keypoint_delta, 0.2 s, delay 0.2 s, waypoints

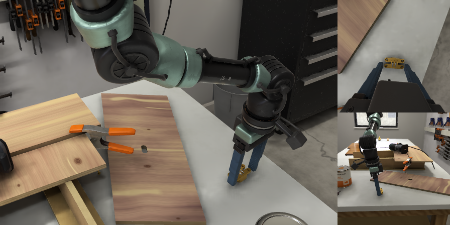R 152 592 655, -9 99 11, 75 0 66, 56. Camera 1295, 0 56 83, 100 1 0

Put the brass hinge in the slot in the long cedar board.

R497499504518501502495500481
